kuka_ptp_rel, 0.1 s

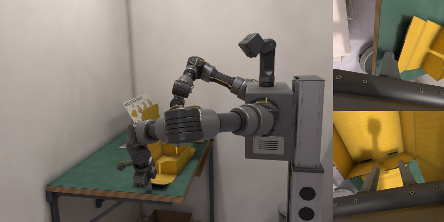R joints 116 12 -114 111 -66 9 102, 496 -96 76, 15 -2 -99, 99 -7 15, 44. L joints 106 57 -119 106 -50 22 -41, 495 309 19, 2 -47 -88, -6 -88 47, 0. Torso joints 656. Base. Camera 98 1395 553, 27 -94 -20, -96 -27 -4

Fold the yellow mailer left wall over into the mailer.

R: GRIP(46.1)
L: PTP_REL {A1 -1.59, A2 0.81, A3 1.18, A4 0.36, A5 2.61, A6 1.05, A7 0.14}
L: GRIP(0.1)
SET_base({forward 0.0, left 0.0, turn_left 0.05})
